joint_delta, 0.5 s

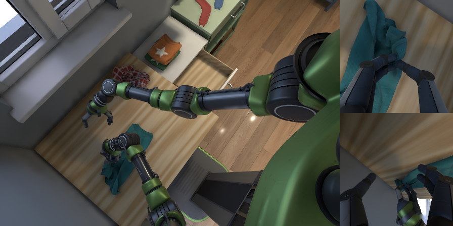R joints -18 31 45 66 -52 115, 618 110 902, -11 46 -88, -54 -77 -33, 90, tips 0 -54 146, 12 53 146, -12 53 146. L joints -22 -2 82 -53 -64 -129, 472 206 828, -3 43 -90, 94 32 12, 0, tips 0 5 141, 12 -7 144, -12 -6 144. Torso joints 754. Base. Camera 210 106 1918, 15 -24 -96, -79 -61 3

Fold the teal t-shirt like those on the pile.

R500500500500500500501t500500500i500500500m500500500 L487506459502520545500t500485492i500514493m500512494 B500500500
